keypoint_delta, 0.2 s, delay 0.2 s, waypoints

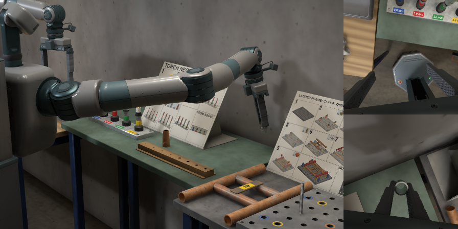R 342 638 2015, 24 97 4, 16 0 -99, 27. L -470 516 2252, 0 100 0, 83 0 -55, 128. Base. Camera 757, 0 29 96, 100 1 0

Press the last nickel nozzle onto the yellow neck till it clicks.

R472442513503499472494499525 L499500501501500499501500499 B500500500
